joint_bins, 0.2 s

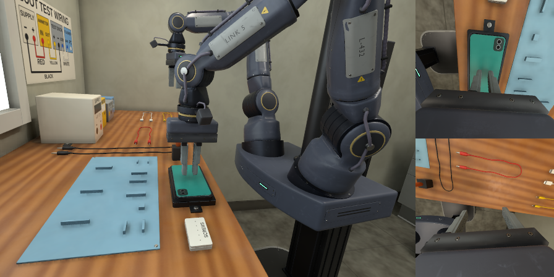R joints -1 0 -11 95 -20 81 -16, 370 -361 1037, 1 -1 -100, 14 -99 1, 80. L joints -16 31 7 108 -28 53 -54, 415 90 866, 0 0 -100, 100 -10 0, 14. Torso joints 437. Camera 550 571 1085, -33 -90 -27, -94 32 7

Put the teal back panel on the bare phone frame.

128 128 128 128 128 128 128 185 127 122 130 126 131 136 126 33 128
